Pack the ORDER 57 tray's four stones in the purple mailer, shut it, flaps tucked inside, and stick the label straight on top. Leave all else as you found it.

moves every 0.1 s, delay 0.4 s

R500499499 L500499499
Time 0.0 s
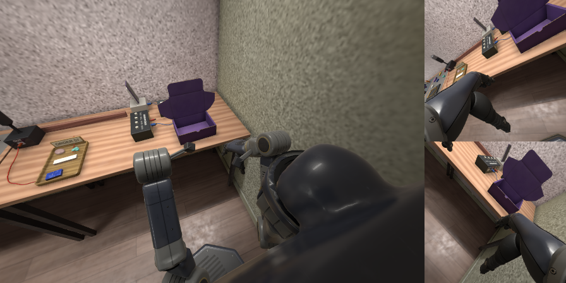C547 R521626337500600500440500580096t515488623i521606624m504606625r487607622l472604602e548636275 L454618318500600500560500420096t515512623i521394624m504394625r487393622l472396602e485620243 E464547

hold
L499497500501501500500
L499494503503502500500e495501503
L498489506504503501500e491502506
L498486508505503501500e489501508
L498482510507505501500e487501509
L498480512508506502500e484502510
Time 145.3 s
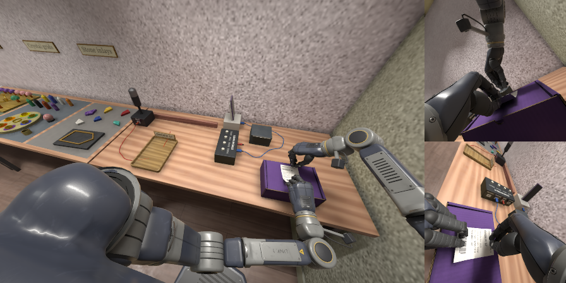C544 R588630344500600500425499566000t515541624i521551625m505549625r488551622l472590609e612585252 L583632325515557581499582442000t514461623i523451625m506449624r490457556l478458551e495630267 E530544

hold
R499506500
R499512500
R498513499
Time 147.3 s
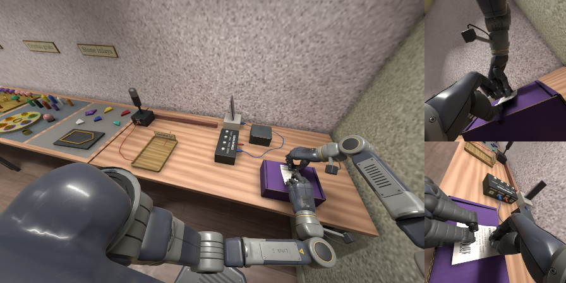C544 R588635344499600501425499566000t515543624i522550626m504549625r488551622l472590609e611588253 L583632325515557581499582442024t514475624i523437626m506437625r490459561l478459555e496630268 E530544

L499497502t501499500r500500502l500500501
L499497502t501498500r500500502
L499496501
L498497496t500498499
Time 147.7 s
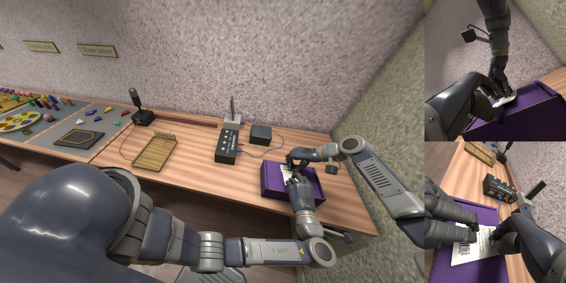C544 R588635344499600501425499566000t515543624i522550625m504549625r488551622l472590609e611588253 L583632325515557581499582442027t515478625i523435626m507436625r490459563l479461559e496630268 E530544

L496498489t500498499
L496499485e498502492
L496498482t499499500
L496498480t498499500
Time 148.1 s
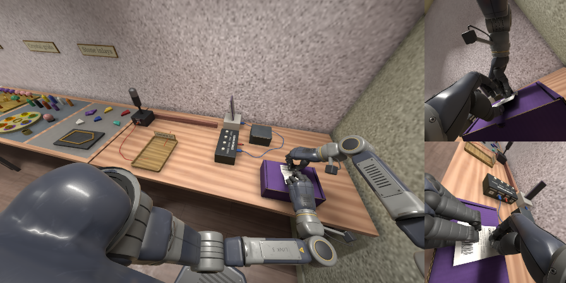C544 R588635345499600501425499566000t514543623i522550625m504549625r488551622l472590609e611588253 L583630325515557580499582442025t516476625i523435626m507436625r490459565l479461559e496630268 E530544

L496498481t498500500
L498498487
R500506500 Lt499500500
Lt500497500
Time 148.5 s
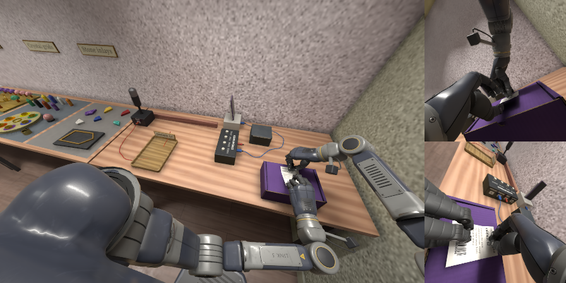C544 R588635344499600501425499566000t514543623i522549625m504549625r488551622l472590609e612588252 L581630320515557581499582442023t517473624i523435626m507436625r490459565l479461559e494630265 E530544

hold
Lt500498500
hold
hold
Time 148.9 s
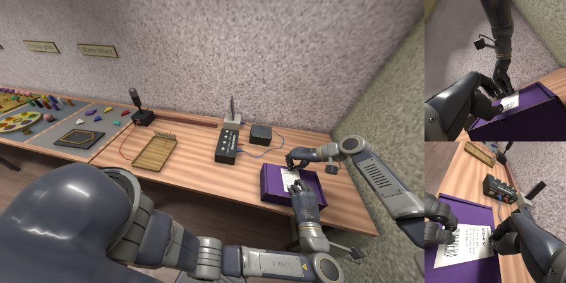C544 R588635345499600501425499566000t514543623i522550625m504549625r488551622l472590609e612588253 L581630316515557581499582442022t515473624i523435626m507436625r490459565l479461559e494630265 E530544

L499500501
hold
hold
hold
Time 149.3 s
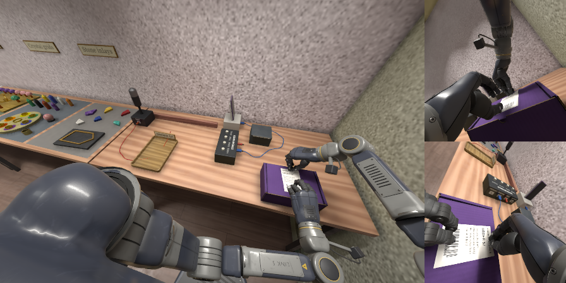C544 R588635345499600501425499566000t514543623i522550625m504549625r488551622l472590609e611588253 L581630317515557581499582442020t515471624i523435626m507436625r490459565l479461559e494630265 E530544

L500496505496501501500t500496500i500506500m500505500
R500507500 L501493510493502503500
L502494516489503505500t500496500i500506500m500505500
L503498519486504506500t500496500i500506500m500505500
L503500521485505506500t500496500i500506500m500505500
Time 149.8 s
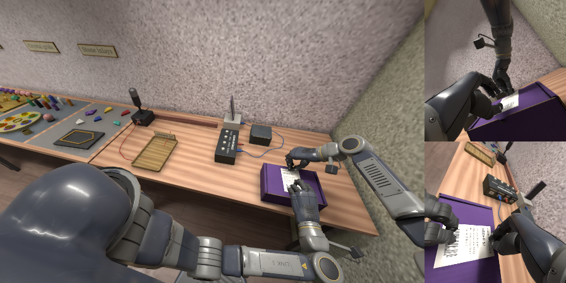C544 R588635345499600501425499566000t514543623i522550625m504549625r488551622l472590609e611588253 L581630317515559579498580440018t515470624i524436626m507437625r490459565l479461559e494630265 E530544

L503501520486505506500t500496500i500506500m500505500
L503504517490503504500t500496500i500505499m500505500
L503509513494502502500t500496500m500504500
L501511508497501501500t500496500
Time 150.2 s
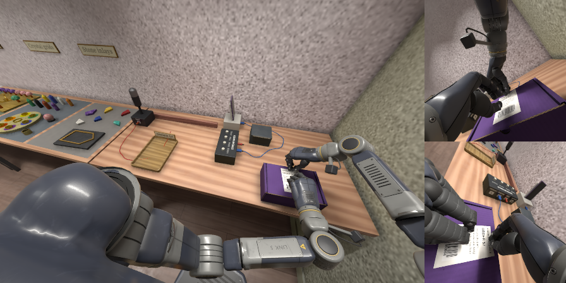C544 R588635345499600501425499566000t514543623i522549625m504549625r488551622l472590609e611588253 L583629325514575565488567426006t515465624i524445626m507444625r490459565l479461559e496630266 E530544

L500512504t500496500
L499511502t500497499i500502500m499502499
L499509501t501492497i499504499m499504498r500500499l500499499
L498508497t501489495i498507497m499507496r500500497l501500497
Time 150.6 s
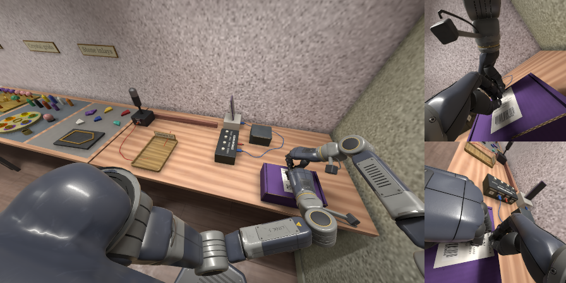C544 R588635345499600501425499566000t514543623i522549625m504549625r488551622l472590609e611588253 L584632330512582556483557420000t515460624i524449625m507449626r490459565l479461559e498629268 E530544

L497507494t501488495i498508497m500507496l501499497
L497505491r500500497
L496504490t501492497r500500497l501499498
L497503493t501496499i498505498m499505498l500500498
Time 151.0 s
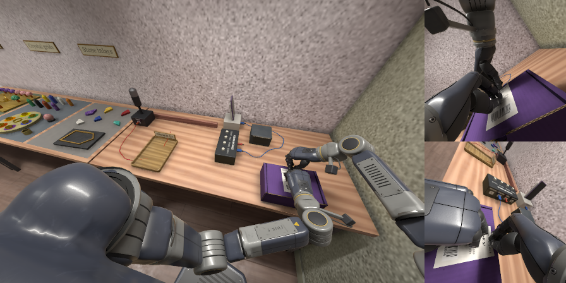C544 R588635345499600501425499566000t514543623i522549625m504549625r488551622l472590609e612588253 L584636330513582556483558420000t515455623i524449626m506449625r490459564l479461558e497629268 E530544

Lt500503500i499502499m499502499r500500497l500500498
L499503499t500498499i498504498m498504498l500500498
Lt501493497i497507498m498506497r500499498l500499498
L499503499i497507497r500499498
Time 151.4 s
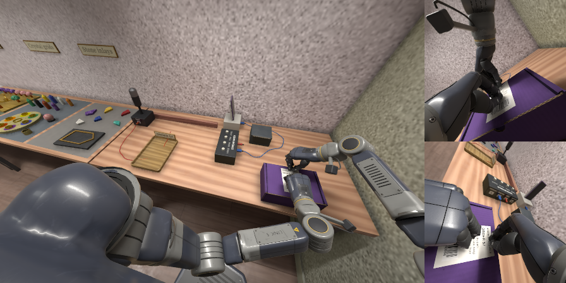C544 R588635345499600501425499566000t514543623i522549625m504549625r488551622l472590609e612588253 L583636326513581557483558420000t516454622i525449626m507449625r490459561l479460555e496630267 E530544

L498503495i498507497m500506497l500499499
L497503491t501495498m501506498r499499498l500499499
L496503489t501501500i499504499m501503499r499499499
L496503489r500500501l500500501
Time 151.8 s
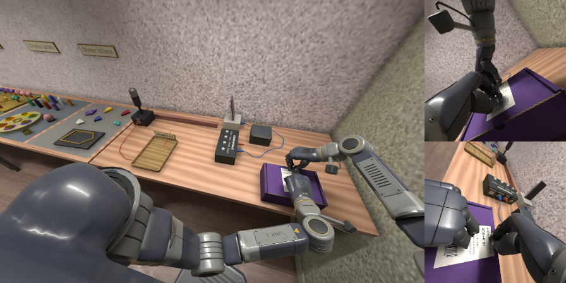C544 R588635345499600501425499566000t514543623i522549625m504549625r488551622l472590609e612588253 L583636326513582556483558420000t515453621i524449626m504450625r490459558l479459553e496630267 E530544

L497503489m500505498r500500502l501501502
R500507499 L497503489t500499501i498505498r500500503
R499507496 L497504489r500500502l501501502
R498506493499501499500e503501494 L497504489
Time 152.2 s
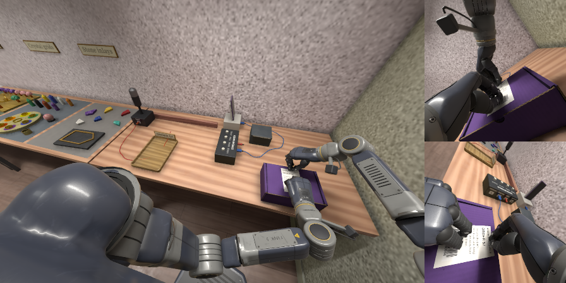C544 R588635345499600501425499566000t514543623i522549625m504549625r488551622l472590609e612588253 L582637322513581557483558420000t516454621i525448626m505449626r490458557l478459552e494630266 E530544

R498506490e504501492 L497504492
R497506488e504503491
R497505488i499492497m500495498r500496500
R496505488
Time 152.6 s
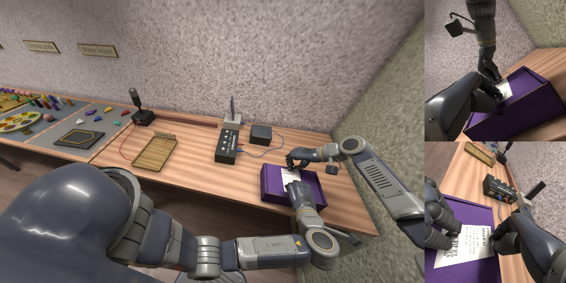C544 R588635344500600501426499567000t514543623i522550625m504549625r488551622l472590609e612588251 L581637317513581557483558420000t516452622i525448626m505449626r490458560l479460554e494631264 E530544

R496505488498500500500i498491497
R496504487
R495504485
R495504484
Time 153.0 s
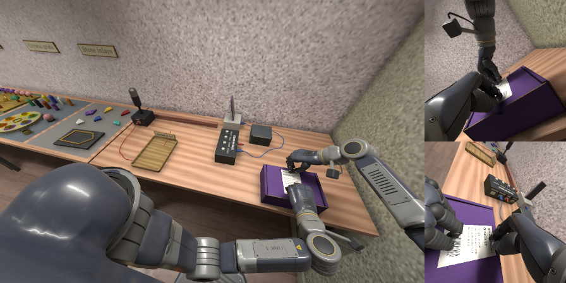C544 R587635340500600502426499567000t514544623i522550625m504550625r488549622l472590609e614589248 L581637316513581556483558420000t516453622i525448626m505450626r490458560l479460555e493631264 E530544

R495504483
R495504484t502503499i500495498m501496499
R496504488t502500500i500497499m501497499
hold
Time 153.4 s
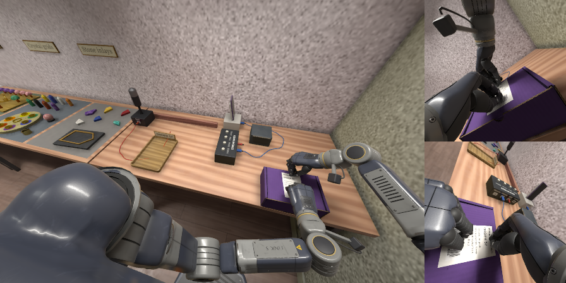C544 R586635336500600502426499567000t513544623i521550626m504550625r488547622l472590609e615590244 L581636316513582556483558420000t516453622i525448626m505450626r490458560l479460555e493631264 E530544

Ri500498499
Rt502507497i500495498m500496498
R498503497t502512495i499492497m500494498 L498503502
R498494497t502512496 L498494502
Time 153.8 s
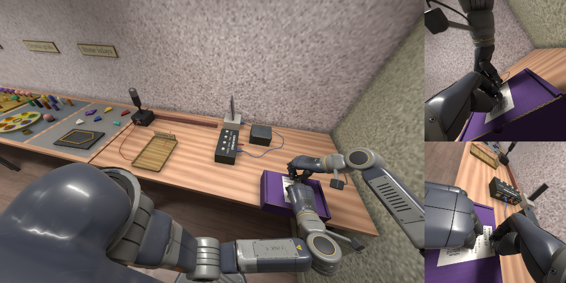C544 R586635332500600502426499568000t514542624i521550626m504550626r488547622l472590609e616591241 L581636316513581556483558420000t516453622i525448626m505450626r490458560l479460555e493631264 E530544

R499483496m501495498e504489500 L498483501t500501500
R503474494t502499500i500503500m500507501r498510502e507485497 L494474498t500509502i500495501m501493501r500501502l500500501
R506472489t501478502i501523502m498526502r498524502l500501500 L487473493t499527503i502477502m502475502r500502503l500500503
R511476483t502467502i501533501m499535502r499535501 L479477490t500536502i501469501m501463501r500501505
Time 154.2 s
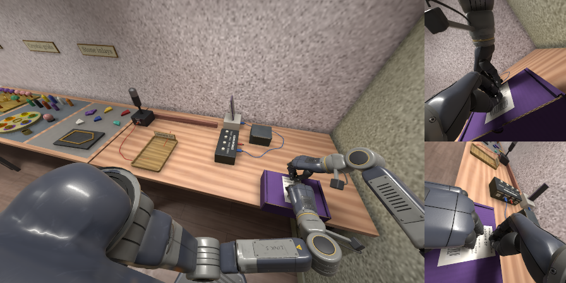C544 R585635332500600500426500567000t514543623i521550626m503549625r488547622l472590609e616591241 L581636316512582556483557420000t516454623i525448626m505451626r490458560l479460555e493631264 E530544

R515481479t501465501i499528500m501531499r499532499 L474481488t499533500i499474499m500473499r500500504l500500503
R517484477t500478499i499520498r501515498 L472484488i498481498m499482498r500500502
R518484477m501508498r501509498e506495480 L472484487r500500501
R518484477e506492480 L472484487l500501501
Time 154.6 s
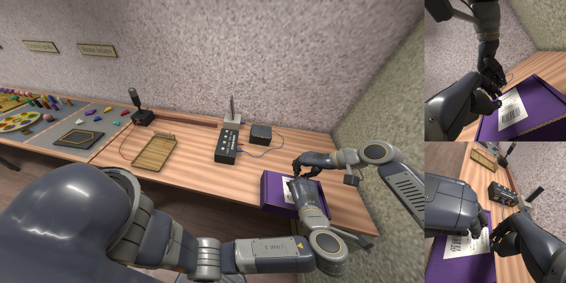C544 R589624327500600500426500567029t515526625i522569628m502571628r486569624l472590609e619586237 L576625314513582556483557420032t515476626i526430628m507429628r490460563l479460557e493631263 E530544

R517484477e505493481 L472485487
R516485478e504495482 L473486488
R514487480e503496485 L476487490
R508491488e502496491 L486492494
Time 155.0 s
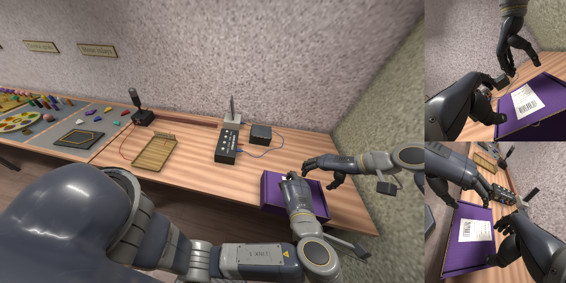C544 R597617317500600500426500567069t515505624i521589626m504589625r487588622l472590609e622584228 L564618309513582556483558420070t514496625i524411626m506411626r490460566l478460559e486634262 E530544

Re500500498 L495497498
R499500500
hold
R498500500t500506500i500497500m500496500r500496500l500497500
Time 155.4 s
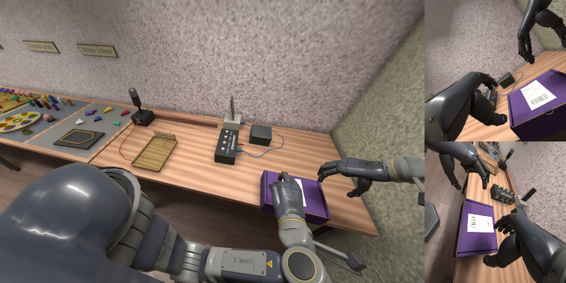C544 R603611310500600501426500567070t515505624i521589626m504589625r487589622l472590609e624582221 L555613304513582556483558420070t514496625i524411626m506411626r490460566l478461559e483635262 E530544

R494503502t500507500i500496500m500495500r500495500l500496500
R489506505t500507500i500496500m500495500r500495500l500497500
R487507507500501500500t500505500i500496500m500495500r500495500l500501499
R487507507t500504500i500496500m500495500r500495500l499503498
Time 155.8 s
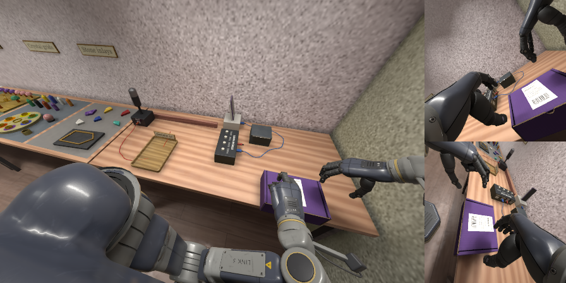C544 R603612310500600500426500567068t515505624i521589626m504588625r487589622l472589609e624582221 L555613304512582556483557420070t514496625i524411626m506411626r490460566l478461559e483635262 E530544

R487507506t500504500i500496500m500495500r500495500l499503498e499502505
R487507506t500504500i500495500m500495500r500495500l499508498e499501504
R488507506t500504500i500495500m500495500r500495500
R488507506500501500500t500504500i500495500m500495500r500495500
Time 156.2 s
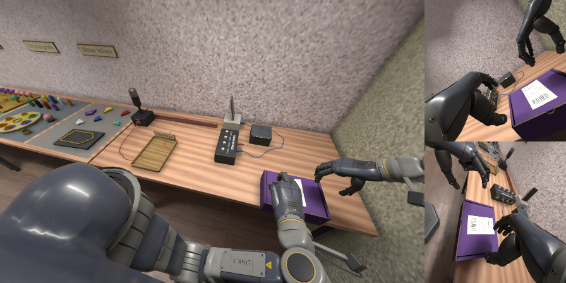C544 R599615312500600500427500568054t515513624i521583626m504582625r487582622l473583611e623584223 L555613304512582556483557420070t514496625i524411626m506411626r490460566l478461559e483635262 E530544

R487507506t500504500i500495500m500495500r500495500
R487507506i500495500m500495500r500495500
R487507506t500503500i500494500m500495500r500495500
R487507507t500503500i500494500m500495500r500495500
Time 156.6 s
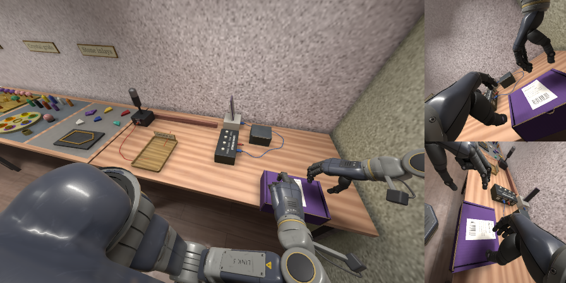C544 R594618315500600500427500568044t515518624i521577626m504575625r487576622l472590609e622585226 L555613304512582556483557420070t514496625i524411626m506411626r490460566l478461559e483635262 E530544

R488507507t500503500i500494500m500495500r500495500
R488507506500501500500t500503500i500494500m500495500r500495500
R488508505t500503500i500494500m500495500r500495500
R490510505t500503500i500494500m500495500r500494500e499502504
